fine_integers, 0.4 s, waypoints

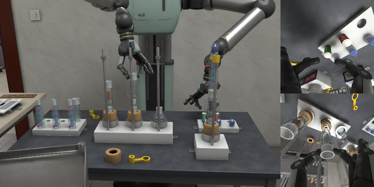R 523 -60 288, 29 17 -94, -49 87 0, 27, tips 0 -23 144, 23 86 142, 0 22 146, -23 79 144. L 390 259 78, 14 -14 -98, 71 71 0, 35, tips 0 27 129, 23 -102 129, 0 -25 130, -23 -102 129. Base. Camera 1784 105 611, -95 -10 -31, -10 99 -3
52260,-6023,28815,-7025,27158,1272,2695,0,-2306,14404,2303,8576,14193,0,2160,14554,-2303,7875,14449,38953,25925,7798,11315,27340,-1150,3490,0,2727,12916,2303,-10229,12945,0,-2533,13035,-2303,-10224,12900,0,0,0

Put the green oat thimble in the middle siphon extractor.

52372,-6065,28540,-6786,27225,1223,1269,0,419,13240,2303,8568,14199,0,-1742,12550,-2303,7842,14464,38965,25866,7206,11380,27273,-1259,3604,0,2715,12921,2303,-10247,12981,0,-2504,13054,-2303,-10147,12949,46,-28,-3
